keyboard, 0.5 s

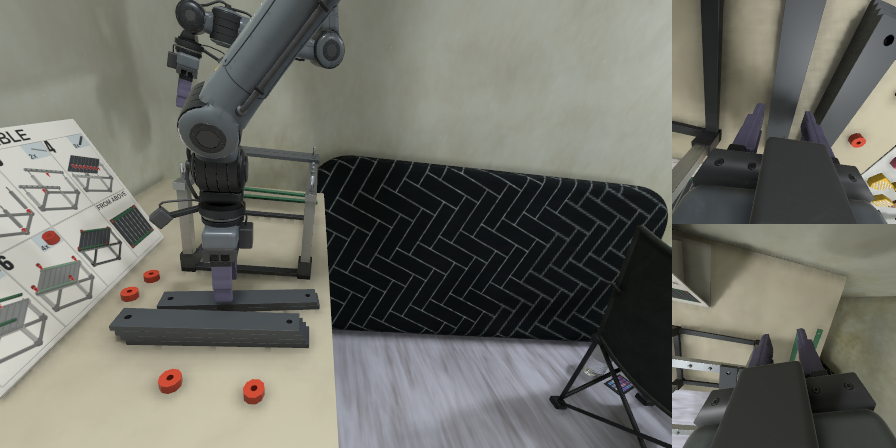R -422 79 907, -22 98 0, -43 -10 90, 36. L -157 333 444, 1 100 0, 18 0 -98, 54. Base. Camera 381, 5 40 91, 99 -12 0

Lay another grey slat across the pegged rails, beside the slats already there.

L> d3 f18
